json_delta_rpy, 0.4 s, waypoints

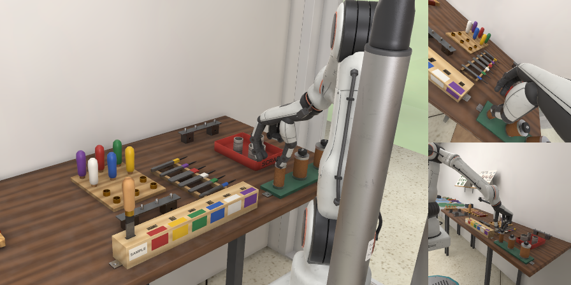R 477 -286 911, 7 1 -100, 99 15 7, 41, tips 21 36 176, 34 98 178, 9 98 177, -14 57 94, -30 55 84. Base. Camera -352 689 1512, 68 -62 -40, -66 -75 4

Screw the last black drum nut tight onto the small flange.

{"arm": {"position": {"x": -13.3, "y": -32.2, "z": -2.9}, "rotation": {"roll": 0.3, "pitch": 0.2, "yaw": 0.0}, "grip": 0.31, "thumb": {"thumb_x": 0.4, "thumb_y": -1.4, "thumb_z": 0.4}, "ring": {"ring_x": 0.0, "ring_y": 0.1, "ring_z": -0.1}, "little": {"little_x": 0.4, "little_y": 0.0, "little_z": -0.3}}, "base": {"forward": -0.2, "left": -0.1, "turn_left": 0.0}}
